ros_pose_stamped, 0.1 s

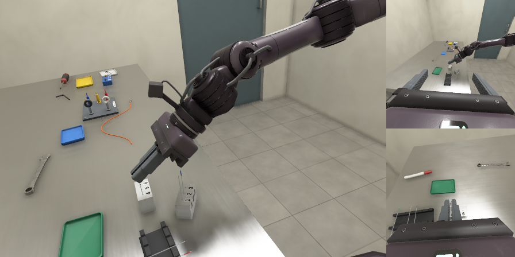R 682 210 92, 62 49 -62, 62 -79 0, 5. L 356 495 322, 71 -66 -24, -69 -71 -11, 110. Camera 430 529 397, 33 -81 -49, -94 -33 -9
right_pose: {position: {x: 0.6820, y: 0.2099, z: 0.0924}, orientation: {x: -0.850, y: -0.294, z: -0.413, w: 0.144}}
right_gripper: {position: 0.0049}
left_pose: {position: {x: 0.3561, y: 0.4949, z: 0.3221}, orientation: {x: 0.717, y: -0.326, z: 0.585, w: 0.193}}
left_gripper: {position: 0.1100}

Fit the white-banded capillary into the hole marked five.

right_pose: {position: {x: 0.6709, y: 0.2014, z: 0.1180}, orientation: {x: -0.851, y: -0.292, z: -0.413, w: 0.143}}
right_gripper: {position: 0.0074}
left_pose: {position: {x: 0.3559, y: 0.4945, z: 0.3224}, orientation: {x: 0.716, y: -0.327, z: 0.586, w: 0.193}}
